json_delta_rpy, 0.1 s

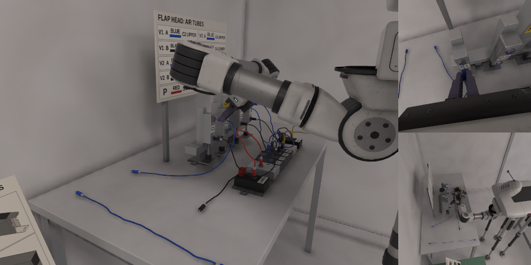R 674 -307 1066, 65 -2 -76, -3 -100 0, 10. Base. Camera 256 586 1300, 48 -83 -28, -86 -50 1

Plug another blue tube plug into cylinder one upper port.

{"arm": {"position": {"x": 3.1, "y": -0.2, "z": 0.1}, "grip": 0.00}}
